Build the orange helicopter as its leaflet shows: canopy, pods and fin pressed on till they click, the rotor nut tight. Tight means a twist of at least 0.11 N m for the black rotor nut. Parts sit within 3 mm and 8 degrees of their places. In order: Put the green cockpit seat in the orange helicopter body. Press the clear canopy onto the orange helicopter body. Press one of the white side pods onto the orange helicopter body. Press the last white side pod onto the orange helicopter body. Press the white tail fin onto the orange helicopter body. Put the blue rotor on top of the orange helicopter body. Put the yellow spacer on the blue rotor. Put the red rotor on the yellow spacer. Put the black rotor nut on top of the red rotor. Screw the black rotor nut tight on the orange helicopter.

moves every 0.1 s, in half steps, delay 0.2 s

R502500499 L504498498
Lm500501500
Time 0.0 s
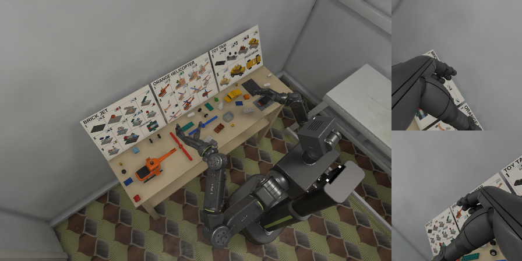C562 R588773443414500448449483584081t513490603i518589604m503589605r489590602l476588586e679839429 L492734380490503599599490510081t513510603i518411604m503411605r489410602l476412586e521770275

Li498500500m500516499r500509501l500502501
Li497500500m500537488r500536496l502520506
Li496500500m501547468r502554473l505545497
Li497500500m502536463r502545457l506552473
Lm501516473r502521461l504534460
Li499500500m501504488
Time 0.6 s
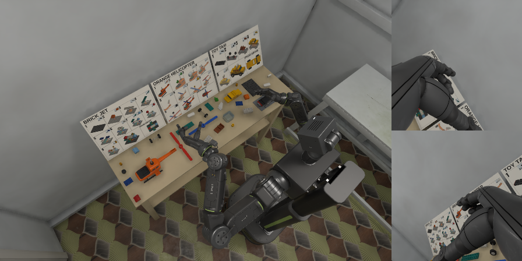C562 R588773443414500448449483584081t513490603i518589604m503589605r489590602l476588586e679839429 L492734380490503599599490510065t513510603i514411604m504455585r490457588l479445589e521770275

Lm500501494l500500488
Lm500500496r500499496l500499496
L500514500495502503500t500494501i500506501m500500497
L496536500488506508500t500489501i500510501
L488568499477512513500t500486503i500513503m500500499r500500499l500500498
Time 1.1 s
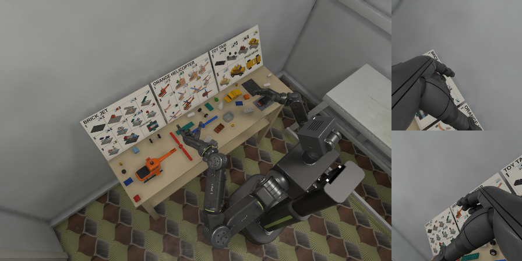C562 R588773443414500448449483584081t513490603i518589604m503589605r489590602l476588586e679839429 L492734380490503599599490510061t513510603i513411604m505463563r491466557l482468552e521770275

R502498499 L484598499468518517500t500498500i500503500l500500499
L485620501464522522500t500496500i500506500
L487634502461526525500t501482499i501519499m500500498r500500498l501500499e520622508
L495642503463528529500t500501499i500498499m500500501r500500501l501500500e533612500
L502644504464530531500t500505499m500500501r500500501e541594489
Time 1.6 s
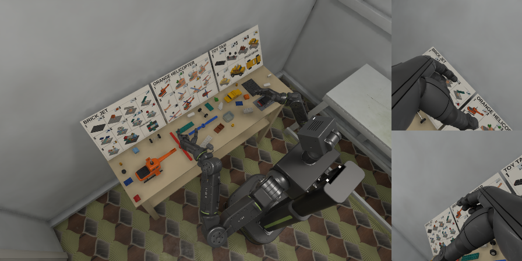C562 R588773443414500448449483584081t513490603i518589604m503589605r489590602l476588586e679838430 L490750380498519598600501501042t513499605i513425606m505463562r491466555l482467550e521785277

L508640503468528531500r500500501l500500501e546578485
L512630503473528531500
L515610504477524526500
L515588504482518522500
L512558503487512515500
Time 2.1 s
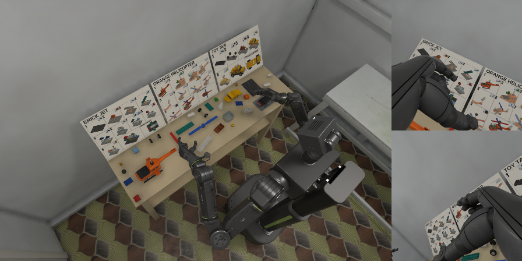C562 R588773443414500448449483584081t513490603i518589604m503589605r489590602l476588586e679838430 L491777381510541591596519481046t513500604i513421605m505463563r492466556l482467550e528804276

L507532501
hold
hold
hold
hold
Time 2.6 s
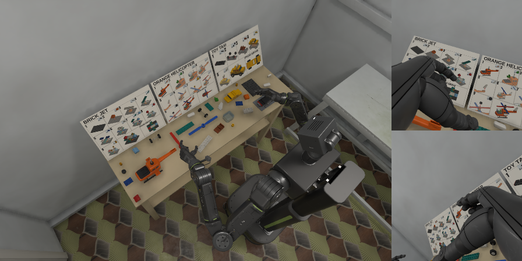C562 R588773443414500448449483584081t513490603i518589604m503589605r489590602l476588586e679838429 L492787381513548587593525473046t513500604i513421605m505463563r492466556l482467550e532808274

hold
hold
L504498498
L505496497
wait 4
R504496498 L502496499
R504488498e500490500 L502488499e499488498
R504476498e500478500 L502476499e499476498
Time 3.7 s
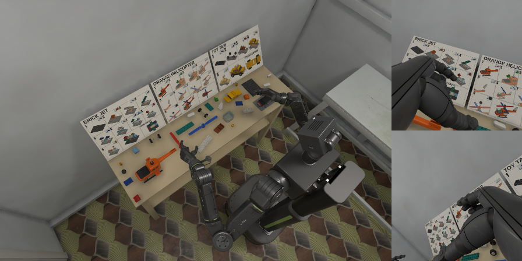C562 R588773443414500448449483584081t513490603i518589604m503589605r489590602l476588586e679838429 L492787381513548587593525473046t513500604i513421605m505463563r492466556l482467550e532808274

R502464499e500464500 L503462501e500462500
R502450499e498452501 L503450501e498450501
R502438499e496442506 L503438501e496440502
R503430501e494436510 L502428499e496434500
R503432501e496436506 L502430499e497436499
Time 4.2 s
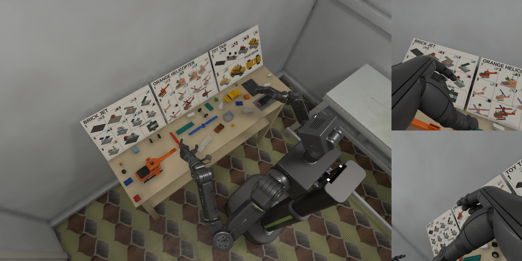C562 R588768442414500448449483584081t513490603i518589604m503589605r489590602l476588586e678834430 L492782381513548587593525473046t513500604i513421605m505463563r492466556l482467550e532803274

R504432500e498436505 L504432498e497436499
R504436498e499438503 L504436498e500438500
R504436498e499440503 L504436498e500438500
R502440499e500442500 L502440499e500442500
R502440499e500442500 L502440499e500442500
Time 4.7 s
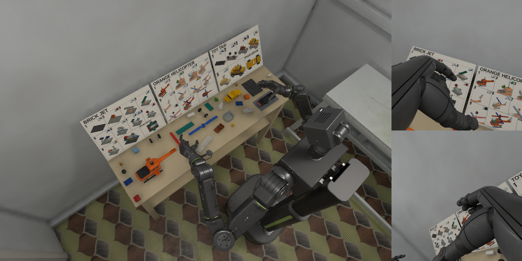C562 R588755443414500448449483584081t513490603i518589604m503589605r489590602l476588586e678822431 L492769381513548587593525473046t513500604i513421605m505463563r492466556l482467550e531791274

R502444499e501442497 L502444499e502442499
R504442498e501442497 L502442499e500442500
R504440498e500442500 L504440498e500440500
R504438498e498442501 L504438498e500440500
R502440499e498440501 L504438498e500440500
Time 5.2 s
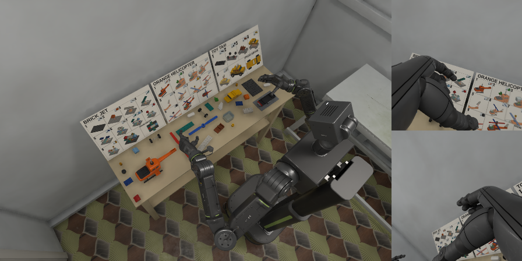C562 R588744443414500448449483584081t513490603i518589604m503589605r489590602l476588586e678810431 L492758381513548587593525473046t513500604i513421605m505463563r492466556l482467550e531779274

R502442499e501442497 L502440499e500440500
R502442499e501440497 L502440499e500440500
R504440500e500440500 L503440501e500440500
R504438500e500440500 L504440500e500440500
R504438500e500440500 L504440500e500440500
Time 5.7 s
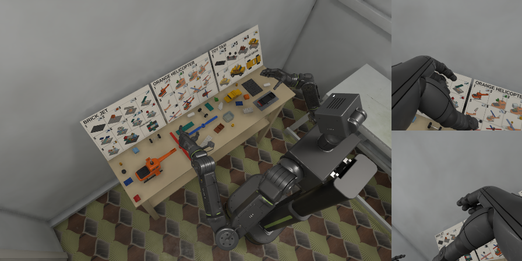C562 R588732443414500448449483584081t513490603i518589604m503589605r489590602l476588586e678799431 L492747381513548587593525473046t513500604i513421605m505463563r492466556l482467550e531768274

R502444499e503442496 L504442498e502442499
R502452499e506446488 L502452499e504448500
R502464499e506460490 L502464499e504460500
L502478499
hold
